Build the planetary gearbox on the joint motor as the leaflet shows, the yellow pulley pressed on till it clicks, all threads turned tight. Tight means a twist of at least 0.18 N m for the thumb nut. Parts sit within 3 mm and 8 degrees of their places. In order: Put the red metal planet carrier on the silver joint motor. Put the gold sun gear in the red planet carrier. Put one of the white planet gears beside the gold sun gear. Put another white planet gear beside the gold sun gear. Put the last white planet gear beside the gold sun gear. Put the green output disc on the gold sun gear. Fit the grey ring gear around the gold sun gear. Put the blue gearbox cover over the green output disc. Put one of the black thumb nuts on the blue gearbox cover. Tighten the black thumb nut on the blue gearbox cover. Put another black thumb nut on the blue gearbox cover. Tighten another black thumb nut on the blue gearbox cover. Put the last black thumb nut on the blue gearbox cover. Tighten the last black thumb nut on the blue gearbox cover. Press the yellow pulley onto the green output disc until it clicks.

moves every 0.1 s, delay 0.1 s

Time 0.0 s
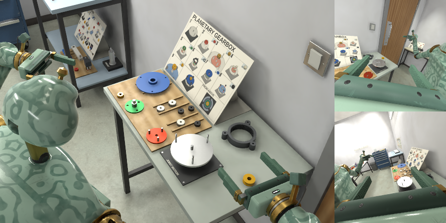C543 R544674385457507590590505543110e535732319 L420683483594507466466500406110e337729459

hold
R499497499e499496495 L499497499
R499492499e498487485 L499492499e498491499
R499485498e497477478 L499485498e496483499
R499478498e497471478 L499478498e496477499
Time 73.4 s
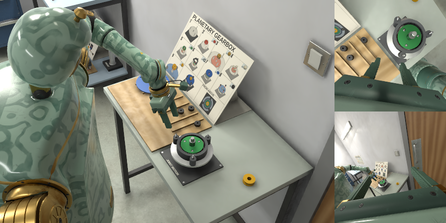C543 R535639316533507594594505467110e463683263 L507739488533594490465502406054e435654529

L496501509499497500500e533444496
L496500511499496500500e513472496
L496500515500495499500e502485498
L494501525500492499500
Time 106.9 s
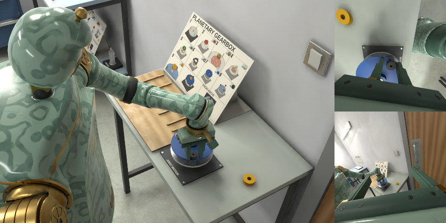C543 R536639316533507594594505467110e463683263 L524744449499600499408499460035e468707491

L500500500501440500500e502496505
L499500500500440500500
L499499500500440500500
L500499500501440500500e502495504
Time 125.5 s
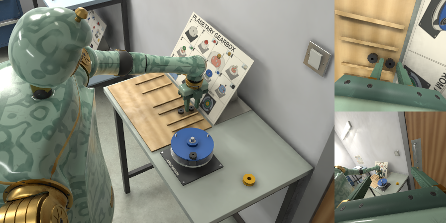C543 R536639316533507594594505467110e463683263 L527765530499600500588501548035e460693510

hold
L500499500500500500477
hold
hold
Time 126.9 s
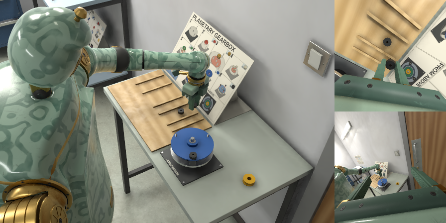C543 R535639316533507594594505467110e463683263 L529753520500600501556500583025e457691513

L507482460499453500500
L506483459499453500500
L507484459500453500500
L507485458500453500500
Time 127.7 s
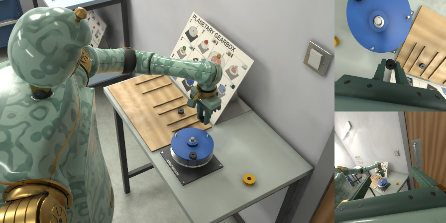C543 R535639316533507594594505467110e463683263 L535740486501600500432501573025e465690510

L506494465499461500500
L504502476500473500500
L502508488500485500500
L500507497
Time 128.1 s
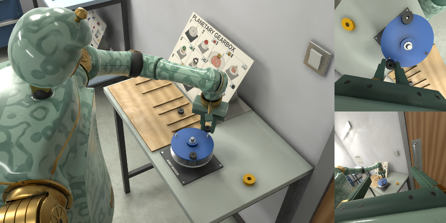C543 R535639316533507594594505467110e463683262 L538739473501600500405501532025e472691505

hold
hold
hold
L500500499500499500500
hold
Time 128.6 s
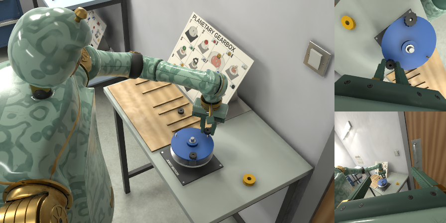C543 R535639316533507594594505467110e463683262 L538740473501600500405501531025e472691505

hold
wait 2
L502501500499501500500
L503502499
L502504499
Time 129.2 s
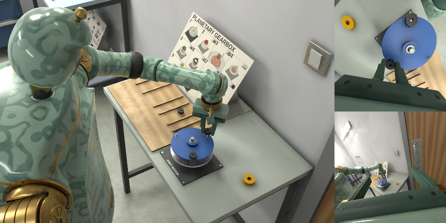C543 R535639316533507594594505467110e463683262 L538741473501600499405501531025e473692504

L500505500
L499505501
L499505500
L499507500
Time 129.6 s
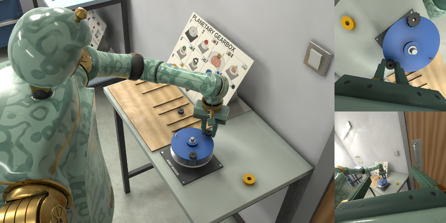C543 R535639316533507594594505467110e463683263 L539742473501600499405501531025e472692504

L499508500
L500500500500500500500
hold
hold
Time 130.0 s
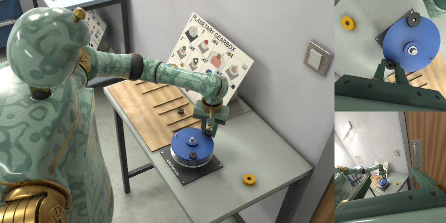C543 R535639316533507594594505467110e463683262 L539742473501600499405501531025e472692504

hold
hold
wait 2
L499500500500500501500
hold
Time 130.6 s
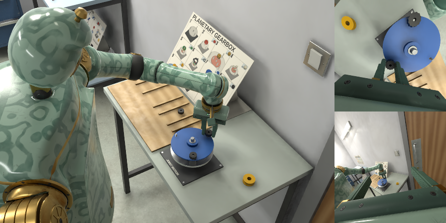C543 R535639316533507594594505467110e463683262 L539742473501600499405501531025e472692504

L499502500
L499505500
L499507500
L499508500
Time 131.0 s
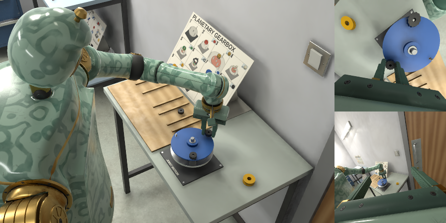C543 R535639316533507594594505467110e463683262 L539742473501600499405501531025e473692504

L500500501
L500500501
hold
hold
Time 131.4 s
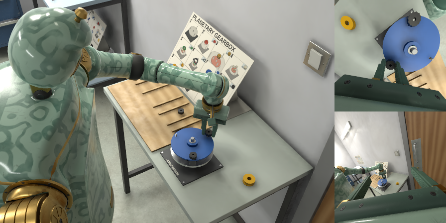C543 R536639316533507594594505467110e463683263 L539742473500600499405500531025e473692504

hold
hold
hold
L499501499
L499501499500499500500
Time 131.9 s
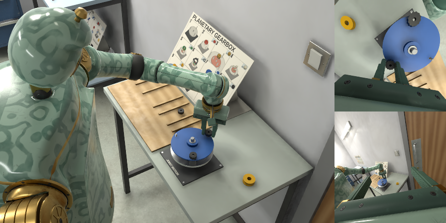C543 R535639316533507594594505467110e463683262 L539742473500600499405501531025e473692504

hold
L500502500500500500500
hold
L501502501
L500502502
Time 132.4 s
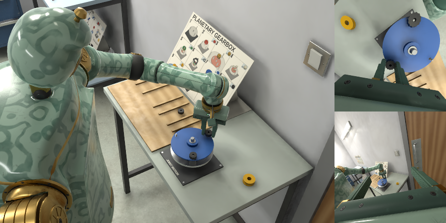C543 R535639316533507594594505467110e463683262 L539742473500600500405501531025e473692504

hold
L499502502
L498502501
hold
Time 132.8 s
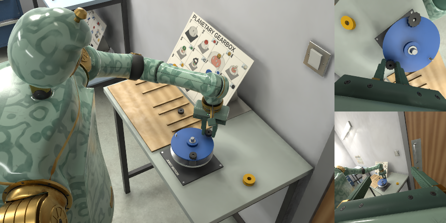C543 R535639316533507594594505467110e463683262 L539742473501600499405501531025e473692504

L498502500
L499502499
hold
L500503499
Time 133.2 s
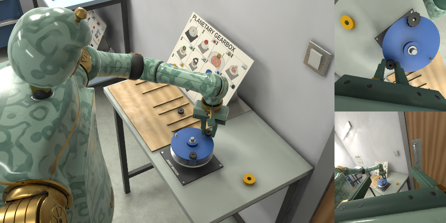C543 R535639316533507594594505467110e463683263 L538742473501600500405501531025e473692504

L500504500
L500506500
L500508500
hold
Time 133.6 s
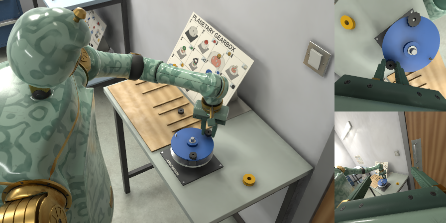C543 R535639316533507594594505467110e463683263 L538742473501600500405501531025e473692504

L500500501
hold
hold
hold
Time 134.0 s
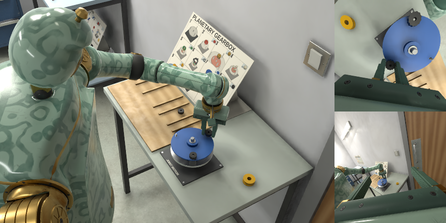C543 R536639316533507594594505467110e463683262 L539742473500600499405500531025e473692504

hold
hold
L500496500
L499492500
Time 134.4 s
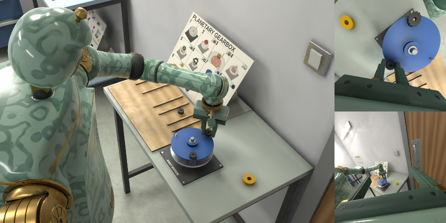C543 R535639316533507594594505467110e463683262 L539742473500600499405501531025e473692504

L499493500
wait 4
L500500500
L500501500
L500502500
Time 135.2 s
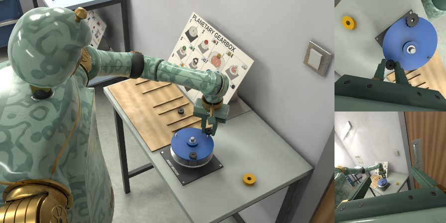C543 R535639316533507594594505467110e463683262 L538740473500600499405501531025e473691505

L500504500
L500505500
L500505500
L499505500
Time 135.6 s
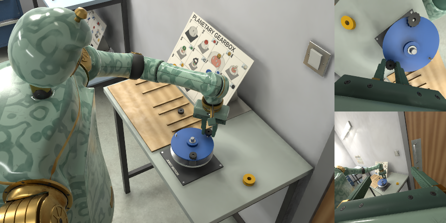C543 R535639316533507594594505467110e463683262 L539742473500600499405500531025e473692504

L499506500
L499507500
L500500500500500500500
hold
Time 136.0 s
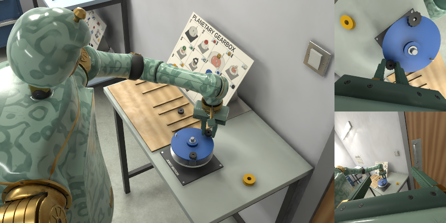C543 R535639316533507594594505467110e463683263 L538743473501600500405501531025e473692504

hold
L500500500
hold
hold
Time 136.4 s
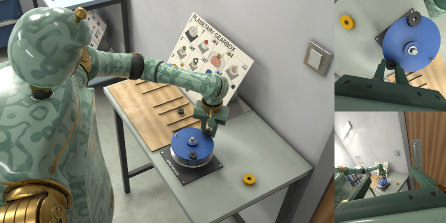C543 R535639316533507594594505467110e463683263 L539743473501600500405501531025e473692504

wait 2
L499500500
L499501500
L500503500
L500505500
L500506500
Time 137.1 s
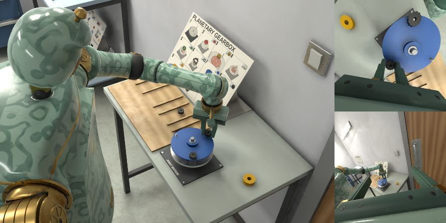C543 R535639316533507594594505467110e463683262 L538743473501600500405501531025e472692504

hold
hold
L500501499500500500500
hold
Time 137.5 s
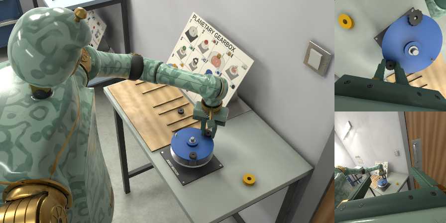C543 R535639316533507594594505467110e463683263 L538744473501600500405501531025e472692504

hold
L500501499500503500500
L500501499500508500500
L500501499500526500500
L500501499499546500500
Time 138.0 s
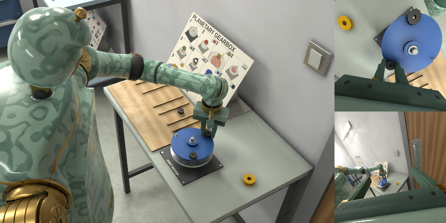C543 R535639316533507594594505467110e463683263 L538744473501600500406501535025e472692504

L500501499499557500500
L500501499500560500500e499505496
L500501499500561500500
L500501499500561500500
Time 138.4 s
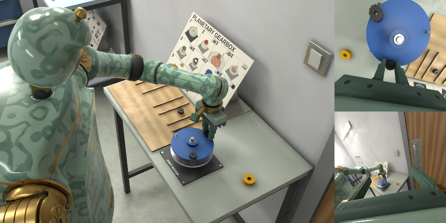C543 R535639316533507594594505467110e463683262 L538744473500600499454501589025e472693503

L500501499500561500500
L500501499500561499500e499505497
L500502499500561499500
L500502499500561500500
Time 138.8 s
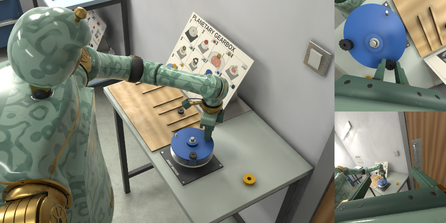C543 R535639316533507594594505467110e463683263 L538744473500600499538501592025e472694503

L500502499500561500500
L500502499499561500500e499505496
L500501499499561500500
L500501500500561500500
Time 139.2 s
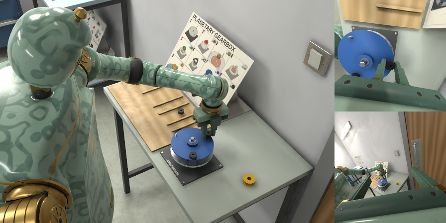C543 R535639316533507594594505467110e463683263 L538744473500600499596500530025e472695502

L501501500500561500500
L501501500500560500500e499505496
L501501500500561500500
L501501500499561500500
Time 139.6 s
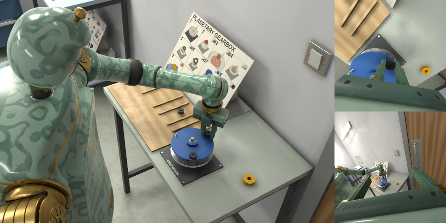C543 R535639316533507594594505467110e463683263 L538744473500600499584500446024e471697501

L501501500499561500500
L501501500500560499500e499505496
L501501499500560499500
L502501499499560499500
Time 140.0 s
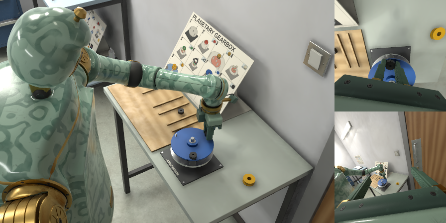C543 R535639316533507594594505467110e463683263 L538744473500600499512499401024e471698500

L502501499499560500500
L501501499500559500500e500504496
L501501499500544499500
L501501499499524500510
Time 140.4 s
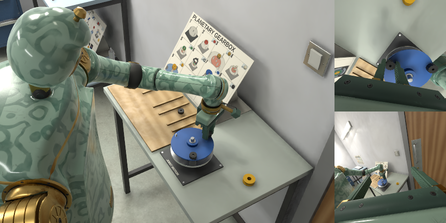C543 R535639316533507594594505467110e463683263 L538744473500600500433500426024e471699499

L501501499499506500500
L501501499500495500500
L500500500500475499500
L500499500500455499500
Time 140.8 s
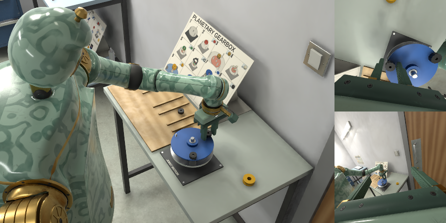C543 R536639316533507594594505467110e463683263 L539745473500600499421499439034e471699499

L499500500500444500500e500499501
L500500500500441501500
L500500500500440501500
L500499500500439500500e500498502
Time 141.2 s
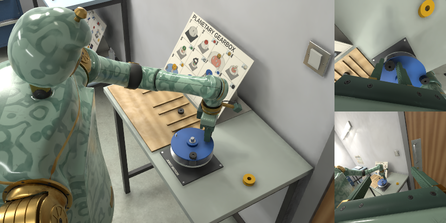C543 R535639316533507594594505467110e463683263 L539745473500600499482499402034e471698499

L499499500500440500500
L499499500500440500500
L500499500501441500500e501499501
L500500500501441500500
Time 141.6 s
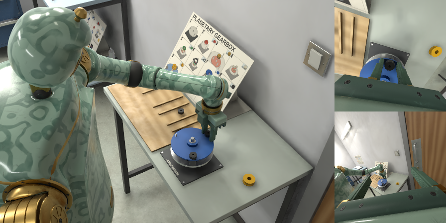C543 R535639316533507594594505467110e463683263 L538745473500600499565499424034e471697501

L499500500500440500500
L500499501500440500500
L500500500500440501500e501498500
L500500500500439501500
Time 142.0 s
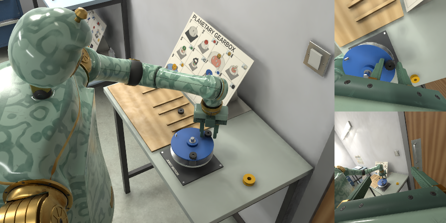C543 R535639316533507594594505467110e463683262 L539745473501600499600499500034e471696502

L499500499500440500500
L499500500500440500500
L499499500500440500500e500499501
L500499501500440500500
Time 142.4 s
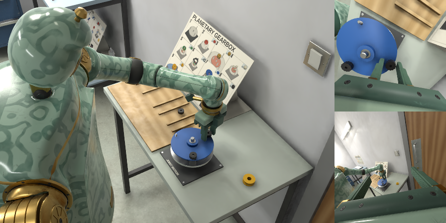C543 R535639316533507594594505467110e463683263 L538745473500600499564500576034e472695502

L500500500500441500500
L500500500500440500500
L499500500500440500500
L499499500500440500500e500499501
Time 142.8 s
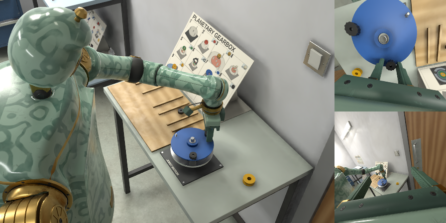C543 R535639316533507594594505467110e463683263 L539745473500600500483501599034e472694503

L500499500500440500500
L500500499500440500500
L500500500500440500500
L499500500500442500466
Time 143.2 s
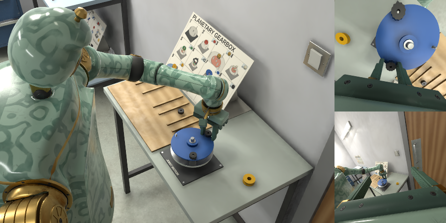C543 R535639316533507594594505467110e463683263 L539745473500600500413501550034e472693503

L499499500500456500500e499500501
L500499500500477500500
L500499500500491500500
hold
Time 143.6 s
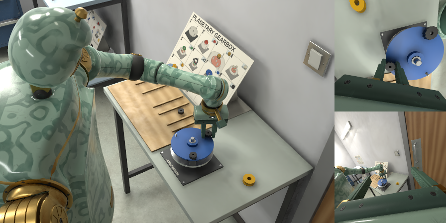C543 R535639316533507594594505467110e463683263 L538745473500600499400500490025e472692504

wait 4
L500498500
hold
hold
L500498500500504499500
L500498500500511500500
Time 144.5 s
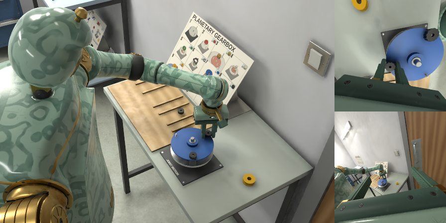C543 R535639316533507594594505467110e463683262 L538745473500600499401500488025e472692504

L500498500500529500500
L500498500499548500500
L500498500499558500500
L501498500500559499500e499504497
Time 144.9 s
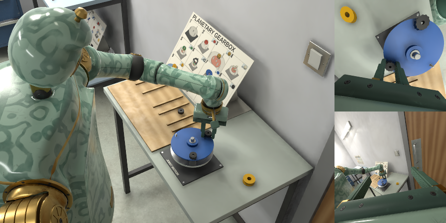C543 R535639316533507594594505467110e463683262 L538745473500600499404500528025e472692504

L501498500500560499500
L501498500500560500500
L501498499500560500500
L501498499499560499500e499504497
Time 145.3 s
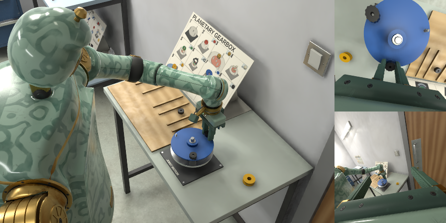C543 R535639316533507594594505467110e463683263 L538745473500600500459500591025e472694503

L501498499499560500500
L501498499499560500500
L501498499499559500500
L501498499499560499500e500504498
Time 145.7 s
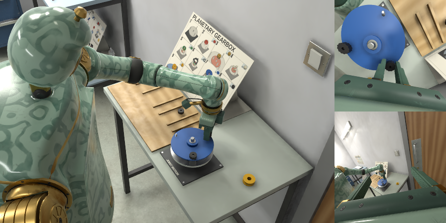C543 R535639316533507594594505467110e463683263 L538745473500600499544501590025e472695502

L501498499499560499500
L501498499500560499500
L501498498500559500500e500503497
L501497498500560500500
